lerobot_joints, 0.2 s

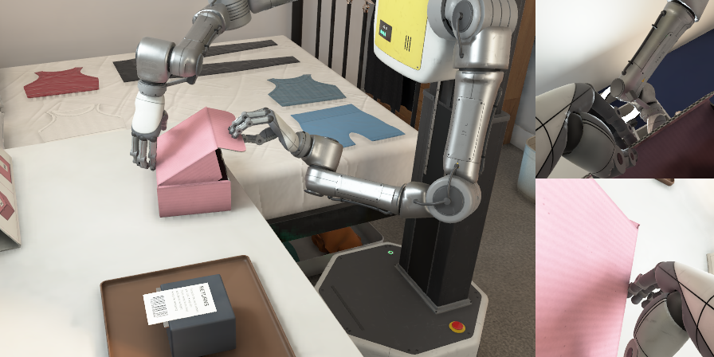R joints 72 26 -71 73 68 -78 3, 721 -76 882, -17 -48 -86, 53 69 -49, 98, tips 9 -5 133, 24 109 135, 7 108 136, -11 108 131. L joints 9 20 -50 96 -110 -51 120, 549 10 928, 97 -17 -19, -18 3 -98, 1, tips 17 -42 133, 24 -59 135, 7 -60 135, -11 -57 132. Torso joints 733. Base. Camera 948 1263 1578, -31 -80 -51, -94 35 1
{"right_j1.pos": 72.1, "right_j2.pos": 26.2, "right_j3.pos": -70.7, "right_j4.pos": 73.0, "right_j5.pos": 68.2, "right_j6.pos": -78.0, "right_j7.pos": 3.2, "right_grip.pos": 94, "right_thumb_x.pos": 9.5, "right_thumb_y.pos": -5.5, "right_thumb_z.pos": 133.4, "right_index_x.pos": 23.6, "right_index_y.pos": 109.0, "right_index_z.pos": 135.1, "right_middle_x.pos": 6.7, "right_middle_y.pos": 108.4, "right_middle_z.pos": 135.6, "right_ring_x.pos": -11.2, "right_ring_y.pos": 108.4, "right_ring_z.pos": 131.4, "left_j1.pos": 8.9, "left_j2.pos": 19.8, "left_j3.pos": -50.4, "left_j4.pos": 96.3, "left_j5.pos": -109.9, "left_j6.pos": -50.6, "left_j7.pos": 120.1, "left_grip.pos": 1, "left_thumb_x.pos": 17.2, "left_thumb_y.pos": -41.8, "left_thumb_z.pos": 132.7, "left_index_x.pos": 24.3, "left_index_y.pos": -58.7, "left_index_z.pos": 134.9, "left_middle_x.pos": 6.7, "left_middle_y.pos": -60.1, "left_middle_z.pos": 135.0, "left_ring_x.pos": -11.3, "left_ring_y.pos": -57.5, "left_ring_z.pos": 131.9, "t1.pos": 733.3, "forward.pos": 0.0, "left.pos": 0.0, "turn_left.pos": 0.0}

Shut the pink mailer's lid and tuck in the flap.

{"right_j1.pos": 72.2, "right_j2.pos": 26.1, "right_j3.pos": -70.7, "right_j4.pos": 72.7, "right_j5.pos": 68.4, "right_j6.pos": -78.0, "right_j7.pos": 2.9, "right_grip.pos": 94, "right_thumb_x.pos": 9.0, "right_thumb_y.pos": -5.6, "right_thumb_z.pos": 133.3, "right_index_x.pos": 25.0, "right_index_y.pos": 108.0, "right_index_z.pos": 135.5, "right_middle_x.pos": 6.7, "right_middle_y.pos": 108.6, "right_middle_z.pos": 135.6, "right_ring_x.pos": -11.2, "right_ring_y.pos": 108.6, "right_ring_z.pos": 131.3, "left_j1.pos": 11.2, "left_j2.pos": 19.0, "left_j3.pos": -49.7, "left_j4.pos": 94.4, "left_j5.pos": -109.4, "left_j6.pos": -50.1, "left_j7.pos": 120.6, "left_grip.pos": 0, "left_thumb_x.pos": 19.2, "left_thumb_y.pos": -67.8, "left_thumb_z.pos": 121.7, "left_index_x.pos": 21.5, "left_index_y.pos": -42.1, "left_index_z.pos": 127.3, "left_middle_x.pos": 5.7, "left_middle_y.pos": -49.1, "left_middle_z.pos": 130.0, "left_ring_x.pos": -11.3, "left_ring_y.pos": -49.9, "left_ring_z.pos": 128.7, "t1.pos": 733.1, "forward.pos": 0.0, "left.pos": -0.1, "turn_left.pos": 0.0}
